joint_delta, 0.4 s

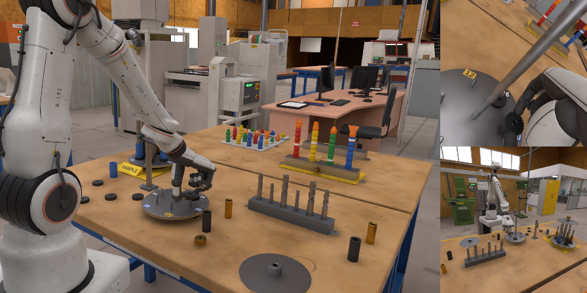R joints 8 7 133 -70 13 77, 561 -92 61, 0 0 -100, 90 -43 0, 18, tips 24 39 154, 25 93 156, 9 64 89, -15 60 80, -31 59 72. Torso joints 496. Base. Camera -402 -498 539, 91 30 -28, 32 -95 3

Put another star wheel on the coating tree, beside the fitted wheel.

R500512502430495575485t500511497i502490496m500500500r500500500l501500500 B500500500
